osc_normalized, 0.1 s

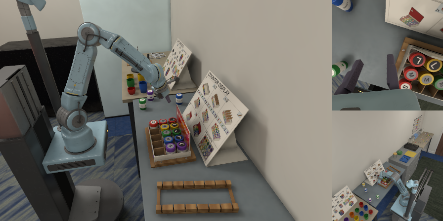R 549 30 138, 37 19 -91, 48 -88 1, 53. Base. Camera 388 -971 694, 12 84 -52, 98 -17 -4

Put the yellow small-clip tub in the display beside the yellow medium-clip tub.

[0.083, 0.107, 0.033, 0.000, -0.004, -0.080, -0.46, 0.000, 0.000, 0.000]
